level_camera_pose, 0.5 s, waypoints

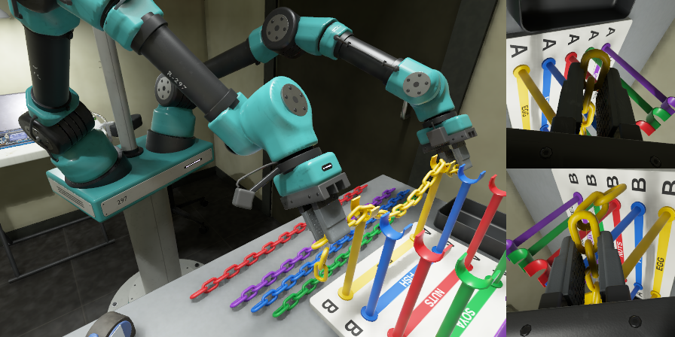R 110 278 323, 40 77 -49, -43 64 64, 15. L 458 307 575, 32 77 -55, 50 -63 -59, 15. Camera 1272, 0 48 88, 100 0 0
R527569331540577451457564564015 L615577394532577445550437441015

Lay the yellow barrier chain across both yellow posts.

R531575333541579454457561567000 L606588387525578443555440442000
